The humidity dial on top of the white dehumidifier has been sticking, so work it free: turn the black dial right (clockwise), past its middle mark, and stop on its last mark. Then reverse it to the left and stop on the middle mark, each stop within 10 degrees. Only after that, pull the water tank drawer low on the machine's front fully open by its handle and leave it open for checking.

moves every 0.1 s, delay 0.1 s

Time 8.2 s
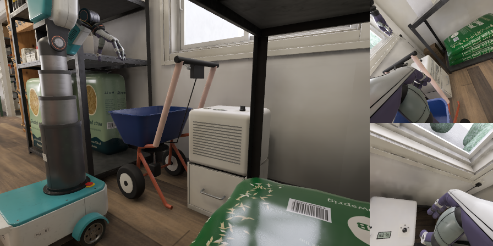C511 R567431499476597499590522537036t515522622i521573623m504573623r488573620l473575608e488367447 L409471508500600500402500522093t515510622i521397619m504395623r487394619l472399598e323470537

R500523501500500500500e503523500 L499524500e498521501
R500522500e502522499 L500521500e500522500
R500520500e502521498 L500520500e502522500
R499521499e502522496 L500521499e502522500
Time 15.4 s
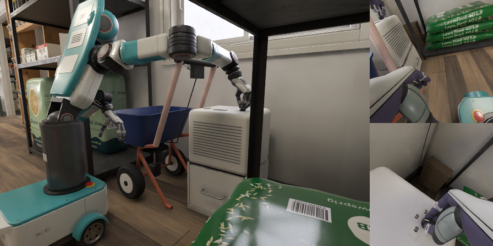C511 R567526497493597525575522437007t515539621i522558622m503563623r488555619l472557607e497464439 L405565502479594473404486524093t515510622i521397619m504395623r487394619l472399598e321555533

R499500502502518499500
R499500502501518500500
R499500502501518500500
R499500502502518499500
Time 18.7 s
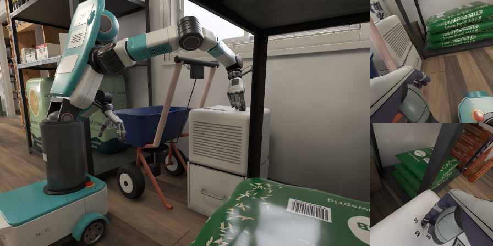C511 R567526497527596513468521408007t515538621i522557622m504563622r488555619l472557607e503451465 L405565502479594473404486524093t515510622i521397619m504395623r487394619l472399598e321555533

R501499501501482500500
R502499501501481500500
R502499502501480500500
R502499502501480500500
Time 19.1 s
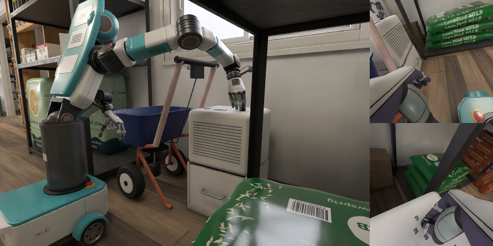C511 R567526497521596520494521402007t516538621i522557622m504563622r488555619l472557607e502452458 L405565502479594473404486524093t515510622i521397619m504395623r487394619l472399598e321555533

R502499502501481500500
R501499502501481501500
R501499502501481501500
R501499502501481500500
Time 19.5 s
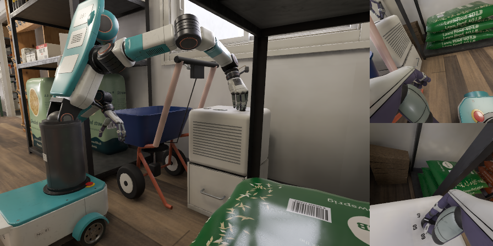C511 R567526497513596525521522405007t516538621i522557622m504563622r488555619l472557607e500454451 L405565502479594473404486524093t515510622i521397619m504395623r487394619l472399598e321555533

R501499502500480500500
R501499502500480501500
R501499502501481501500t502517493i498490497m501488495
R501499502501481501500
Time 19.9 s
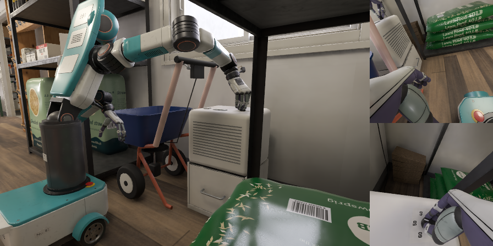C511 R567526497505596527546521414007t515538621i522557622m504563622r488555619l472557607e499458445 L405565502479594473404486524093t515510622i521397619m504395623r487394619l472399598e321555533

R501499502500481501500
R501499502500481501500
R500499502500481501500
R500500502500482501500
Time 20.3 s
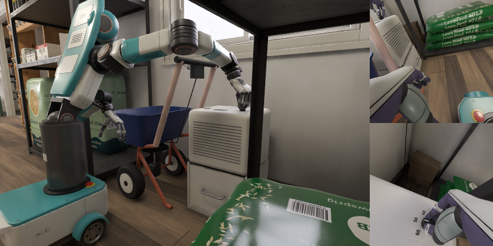C511 R568526497496596526568522430007t514538621i520557622m504563622r488555619l472557607e497462441 L405565502479594473404486524093t515510622i521397619m504395623r487394619l472399598e321555533

R500500502500488500500
hold
R499499502
hold
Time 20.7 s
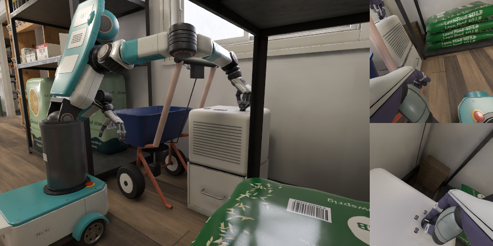C511 R568526497492597524576521439007t514538622i520557622m504563622r488555619l472557607e496464439 L405565502479594473404486524093t515510622i521397619m504395623r487394619l472399598e321555533

hold
R499500503
R499500502501501500500
R499500502502507500500
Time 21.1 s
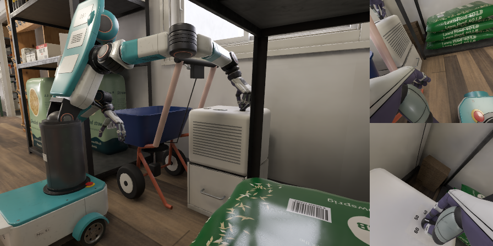C511 R568526497493597525576521439007t514538622i520557622m504563622r488555619l472557607e496464439 L405565502479594473404486524093t515510622i521397619m504395623r487394619l472398598e321555533

R498500502502513500500
R499500502501509500500
R499500503
hold
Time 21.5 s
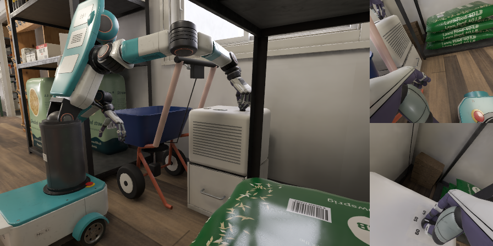C511 R568526497497596526567521429007t514538622i520557622m504563622r488555619l472557607e497461441 L405565502479594473404486524093t515510622i521397619m504395623r487394619l472398598e321555533

hold
Rt502509497i500495499m500494498
R499499502t500499500i500499500m500499500
Ri500501500m500501500r500501500l500501500
Rt500499500
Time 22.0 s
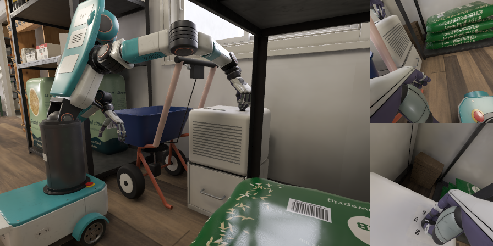C511 R568526497497596526567522429009t514537622i521558622m504563623r488555619l472557607e497461441 L405565502479594473404486524093t515510622i521397619m504395623r487394619l472399598e321555533

Rt500499500i500501500m500502500r500502500l500502500
Rr500502500l500502500
Rt500495500i500504501m500505500r500506500l500505500
R500500501t501491500i500512501m500510500r500507500l498513500
Rt501488500i500511500m501513500r500511500l500515500
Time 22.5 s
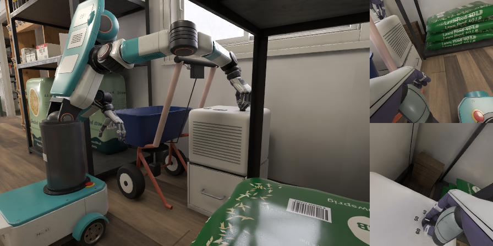C511 R567526497496596527568522430016t514534622i521562623m504567622r488559619l472561608e497461441 L405565502479594473404486524093t515510622i521397619m504395623r487394619l472399598e321555533

R500499500500501500500t501490500i500511500m501513500r500509500l500512500
Ri500504499m500505500r500510500l502505500
R500499500500500500500m500499500l501502500
Rm500496500
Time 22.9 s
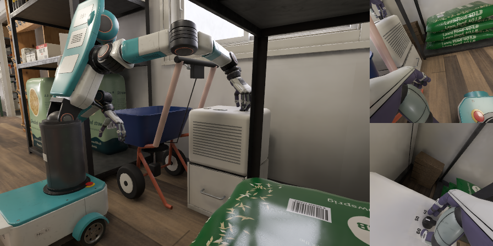C511 R567526497496596527567522429039t515523622i521573623m504579623r487571619l472574608e497461441 L405565502479594473404486524093t515510622i521397619m504395623r487394619l472399598e321555533

Rm500496500l500501500
R500498500m500497500
R500495500m500497500
R496486497499498499500
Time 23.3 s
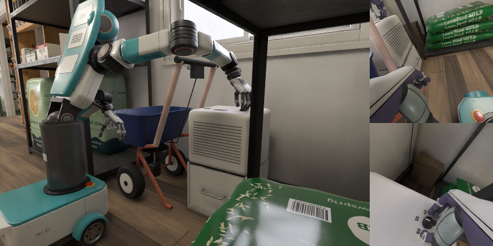C511 R568526497496596527567522429037t515522622i521573622m504575623r487573619l472575608e497461441 L405565502479594473404486524093t515510622i521397619m504395623r487394619l472398598e321555533

R488474491498494498500
R480474485496490497500
R474487479494486496500e483573477
R471499477493485496500e477570480 L500500501
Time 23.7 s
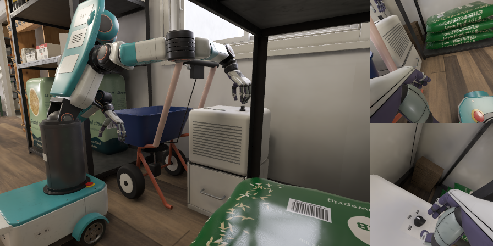C511 R561516492497597522576517437036t515522622i521573622m504573623r487573619l472575608e492482431 L405565502479594473404486524093t515510622i521397619m504395623r487394619l472399598e321555533

R470502475493485496500
R470500476493484495500
R470502475493484495500
R469502474493485496500
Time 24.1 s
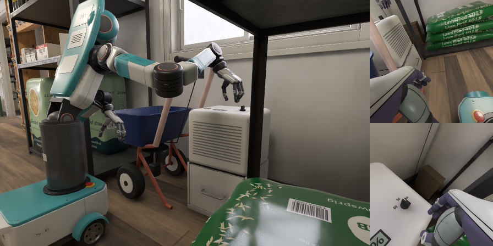C511 R549517482501599512590505456036t515522622i521573622m504573623r487573619l472575608e479504424 L405565503479594473404486524093t515510622i521397619m504395623r487394619l472399598e321555533

R469501474493485496500
R470503476493484495500
R471506477493484495500e457520482 L500499500
R476517484495485495500
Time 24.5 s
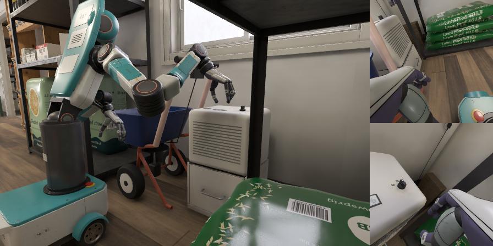C511 R536518470507600503597494478036t515522622i521573622m504573623r487573619l472575608e462515417 L405565502479594473404486524093t515510622i521397619m504395623r487394619l472399598e321555533

R484532494497486494500
R490544502498486493500
R492548506500486493500
R494550507501487494500 L500500500
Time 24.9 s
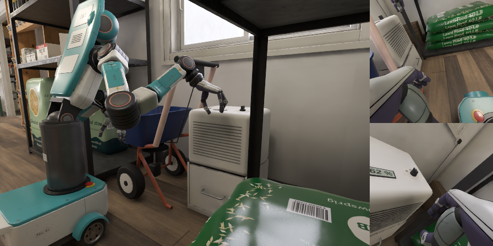C511 R529533469516599500599484501036t515522622i521573622m504573623r487574619l472575608e441524414 L405565503479594473404486523093t515510622i521397619m504395623r487394619l472398598e321555533

R495550506500487494500e461511500
R495550507500487493500e466507500
R495550507501487493500
R495551507501487494500
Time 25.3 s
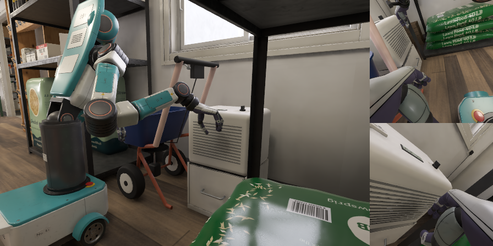C511 R527555472525597505594474521036t515522622i521573622m504573623r487574619l472575608e426528415 L405565503479594473404486524093t515510622i521397619m504395623r487394619l472399598e321556533

R495551507501487494500
R495550509501487493500
R495549509501487493500
R496549508500486493500
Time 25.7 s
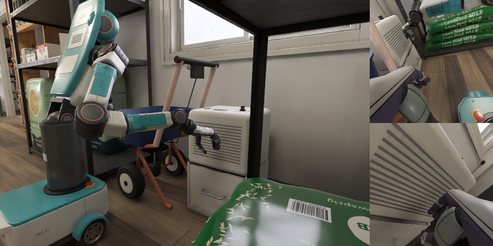C511 R525578476533594511585465539036t515522622i521573622m504573623r487574619l472575608e421530416 L405565503479594473404486524093t515510622i521397619m504395623r487394619l472399598e321556533

R496549507500486493500
R495549507501487494500
R495549507501487494500
R496548507501487493500
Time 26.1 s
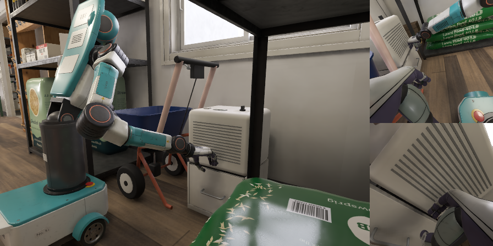C511 R523600479539590519572457555036t515522622i521573622m504573623r487574619l472575608e428531417 L405565503479594473404486524093t515510622i521397619m504395623r487394619l472399598e321556533

R496546507500488494500
R496541506500489495500
R497535505500490495500
R498524502500494497500
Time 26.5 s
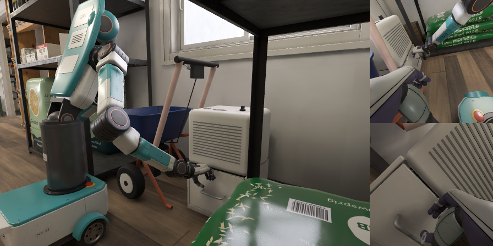C511 R522620482543586527556451566036t515522622i521573622m504573623r487574619l472575608e439536424 L405565503479594473404486524093t515510622i521397619m504395623r487394619l472399598e321556533

R499510500500497499500
R500502501
R501499502
hold
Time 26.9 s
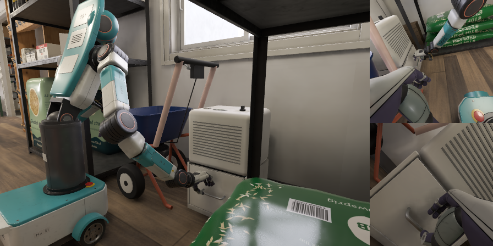C511 R521624482544585529552450569036t515522622i521573622m504573623r487574619l472575608e441537426 L405565503479594473404486524093t515510622i521397619m504395623r487394619l472399598e321556533

R503506503t500503500i500499500m500497500r500497500l500497500
R508517506t500505500i500497500m500496500r500496500l500495500
R511522508m500496500l500495500
R511521506t500504500m500496500r500496500l500494500
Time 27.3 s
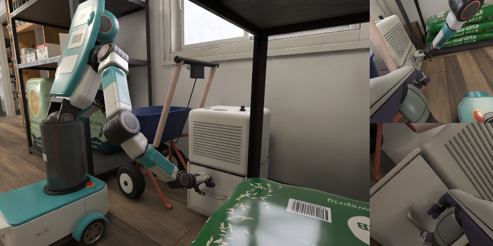C511 R524629485544585529552450569030t515525622i520571622m504570623r488571619l472571608e445540433 L405565503479594473404486524093t515510622i521397619m504395623r487394619l472399598e321556533

R508517504t500504500i501498500m500496500r500496500l500494500
R505512503m500496500r500496500l500495500
R503506502t500504500i500498500m500496500r500496500l500495500
Rt500504500m500496500r500496500l500495500
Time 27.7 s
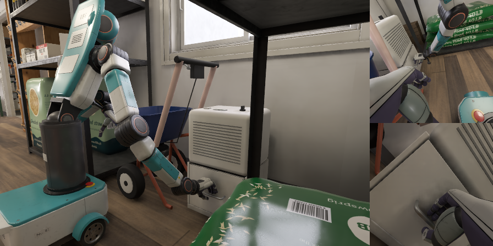C511 R527636486544585529552450569023t515529622i521569622m504565622r488566619l472565608e449544440 L405565503479594473404486524093t515510622i521397619m504395623r487394619l472399598e321556533

R501500501t500504500i500498500m500496500r500496500
Rt500504500m500496500r500496500l500496500
Rt500504500i500498500m500496500r500496500l500496500
Rt500504500m500496500r500496500l500495500
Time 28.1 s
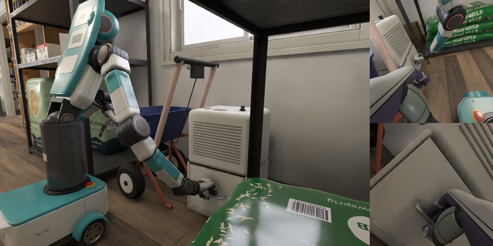C511 R527636487544585529552450569014t515534622i521567622m504560622r488561619l472560608e449544440 L405565503479594473404486524093t515510622i521397619m504395623r487394619l472398598e321556533

Rt500504500i500498500m500496500r500496500l500495499
Rt500504500i500498500m500496500r500496500
Rt500504500m500496500r500496500
Rt500499500i500498500m500496500r500496500
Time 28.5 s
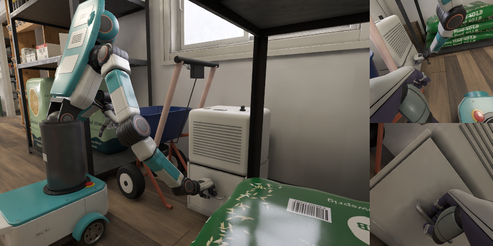C511 R527636487544585529552450569007t515538622i521565623m504555622r488556619l472554607e449544440 L405565503479594473404486523093t515510622i521397619m504395623r487394619l472399598e321556533

Ri500498500m500497500r500496500l500501500
Ri500498500r500501500
R499500497i500498500r500501500
R496500494i500498500l500501501
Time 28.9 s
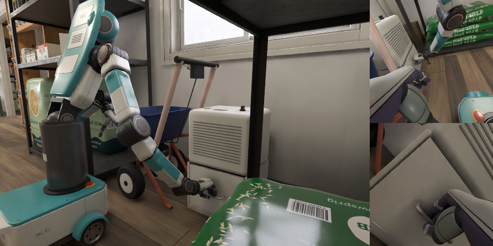C511 R527636487544585529552450569006t515536622i521563623m504552623r487555619l472555607e449544440 L405565503479594473404486523093t515510622i521397619m504395623r487394619l472399598e321556533

R492500490i500497500l500506501
R488500484m500499500
R483500478i500496499l501504500
R479500473i500495499
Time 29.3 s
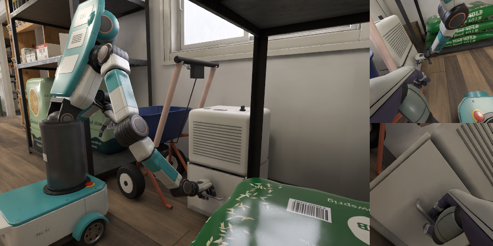C511 R525636484544585529552450569007t515536622i521560622m504557625r487560621l472559608e448543438 L405565503479594473404486524093t515510622i521397619m504395623r487394619l472399598e321556533

R476500468t500507498i500497499m500493497r501494498l500498500
R473500465t502519492i499491497m500489495r501492497l500501500
R473501465t504529485i499484495m501486493r501491497l500499500
R473500465t504529484i499483494m501485493r501491497l501497500
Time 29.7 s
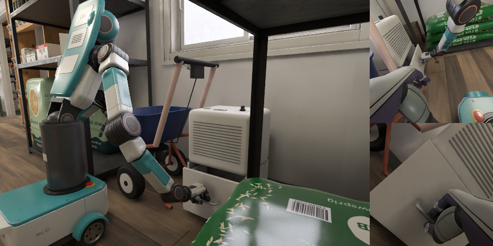C511 R514636470544585529552450569000t515542621i521558622m503556625r487560621l472560608e440540429 L405565503479594473404486524093t515510622i521397619m504395623r487394619l472399598e321556533

R474500467t504527484m501486493
R476500470t504528484i499484494m501486493r501491497l500498500
R479499472l500499500
R483499477l500499500 L500500500
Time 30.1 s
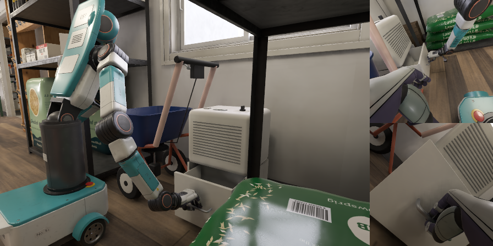C511 R505636457544585529552450569000t515543620i521556621m505555624r487559621l473557607e435537425 L405565502479594473404486524093t515510622i521397619m504395623r487394619l472398598e321556533

R486500482
R488500486
R490499489
hold
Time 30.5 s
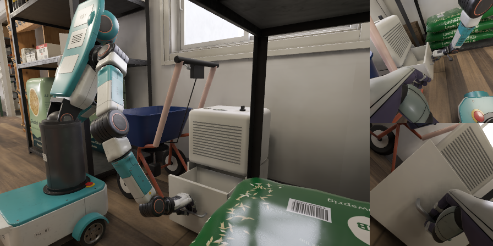C511 R500636451544585529552450569000t516543621i520556621m507554624r487559621l473556607e433536424 L405565502479594473404486524093t515510622i521397619m504395623r487394619l472398598e321556533

hold
hold
R496499496t502515493i500492498m498493497r501495498 L500499500
R498499499t500499500i501500500m500501500r500499500
R499499501i500501500r500501500l500501500
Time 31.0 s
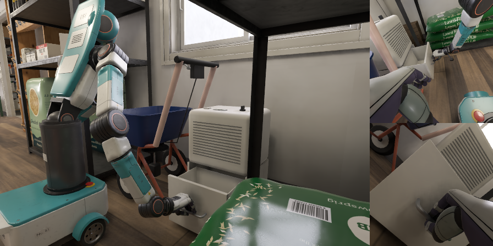C511 R500636451544585529552450569000t516542621i521557622m507555624r487559621l473556607e433536424 L405565503479594473404486524093t515510622i521397619m504395623r487394619l472399598e321556533

R501499502r500501500
Rt500500499i499501500m501501499r500501500l500502500
R500498501i500501500r500502500l500502500
R498494500t500496500i500505501m501505500r500505500l500506500
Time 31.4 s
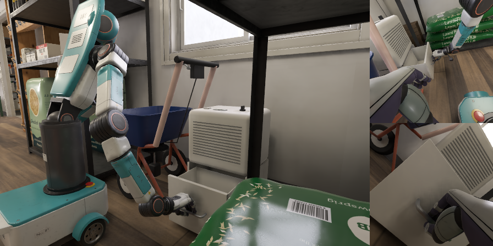C511 R500636452544585528553450569003t515539621i520558622m507556624r487560621l473557608e433536423 L405565503479594473404486524093t515510622i521397619m504395623r487394619l472398598e321556533

R495489498t500491500i500510501m499510500r501507499l501505500
R490481493t500487500i500514501r501509499l499511500
R485474489t500485499m498510499r501509499l500511500
R478471482t500490500i500508500m498508499r500507499l499512500
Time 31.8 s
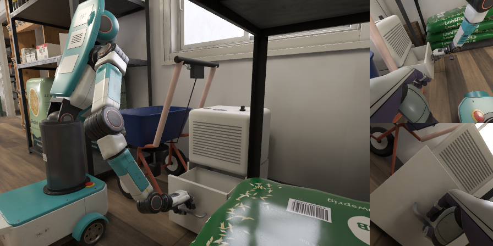C511 R497630450544585528552450569024t515528621i521569623m506566624r487569620l473566608e427529415 L405565503479594473404486523093t515510622i521397619m504395623r487394619l472399598e321556533

R473472475t500496501i500503500m498506499l500507500
R472477471i501500500
R475483472i500499500
R485491483i500499500
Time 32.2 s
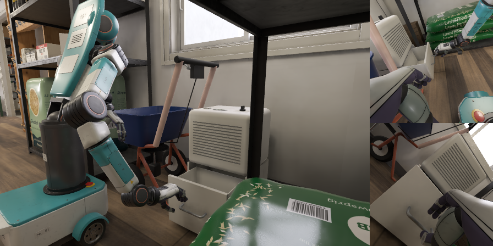C511 R486619439544585528553450569037t515522622i521574623m504573623r487574619l472575608e418517407 L405565503479594473404486524093t515510622i521397619m504395623r487394619l472399598e321556533

hold
R500500500
hold
hold
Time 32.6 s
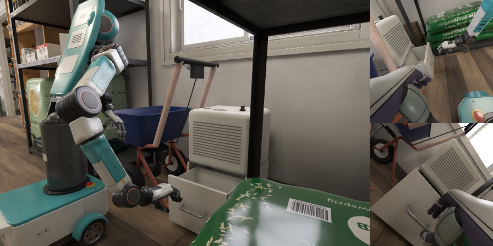C511 R483617436544585529553450569036t515522622i521573623m504573623r487574619l472575608e418517406 L405565503479594473404486524093t515510622i521397619m504395623r487394619l472399598e321556533

hold
hold
hold
hold
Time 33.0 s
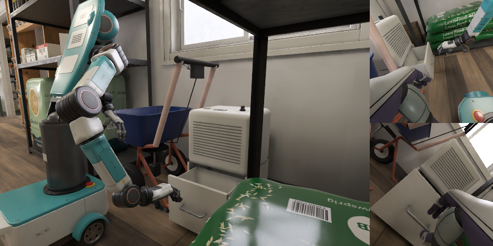C511 R483617436544585528553450569036t515522622i521573623m504573623r487574619l472575608e418517406 L405565503479594473404486524093t515510622i521397619m504395623r487394619l472399598e321556533

hold
hold
hold
hold
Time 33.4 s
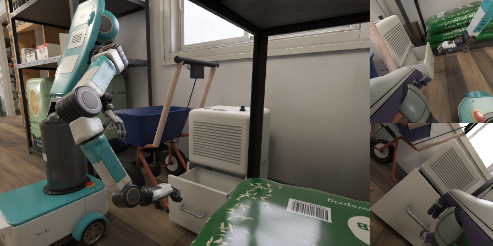C511 R483617436544585528553450569036t515522622i521573623m504573623r487574619l472575608e418517406 L405565503479594473404486524093t515510622i521397619m504395623r487394619l472399598e321556533

done
